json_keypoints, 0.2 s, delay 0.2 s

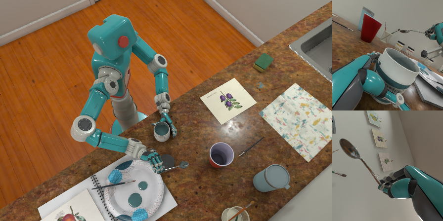R 345 -463 177, 66 -74 -9, 41 26 87, 0, tips 10 25 82, 14 34 83, 2 33 82, -9 32 81, -18 30 72. L 308 -267 38, -34 -93 -12, -94 34 0, 63, tips 10 25 70, 14 -87 70, 2 -88 71, -9 -88 68, -20 -82 56. Camera 391 -631 1028, -7 43 -90, 99 17 0
{"right": {"points": [265.4, -373.5, 187.6, 340.9, -465.2, 168.0, 349.1, -460.0, 185.5], "thumb": [10.4, 24.5, 82.2], "index": [14.3, 33.8, 83.1], "middle": [2.2, 33.1, 81.9], "ring": [-8.6, 31.6, 80.7], "little": [-17.7, 30.4, 72.5]}, "left": {"points": [348.0, -155.2, 51.7, 268.3, -253.1, 37.5, 346.8, -281.5, 37.5], "thumb": [10.1, 24.7, 69.8], "index": [13.9, -87.5, 70.4], "middle": [2.2, -87.9, 70.5], "ring": [-8.5, -87.9, 68.0], "little": [-20.2, -81.8, 55.9]}}

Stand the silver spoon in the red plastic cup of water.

{"right": {"points": [316.6, -363.3, 223.0, 403.9, -444.6, 206.5, 413.4, -434.9, 221.2], "thumb": [10.9, 34.4, 78.8], "index": [13.5, 28.1, 81.0], "middle": [2.2, 32.7, 81.7], "ring": [-7.9, 28.7, 79.4]}, "left": {"points": [356.9, -130.7, 58.5, 277.2, -228.6, 44.4, 355.6, -256.9, 44.3], "thumb": [10.2, 24.7, 69.0], "index": [13.9, -86.9, 70.7], "middle": [3.0, -87.7, 70.2], "ring": [-8.5, -88.0, 67.9], "little": [-20.2, -83.0, 53.6]}}
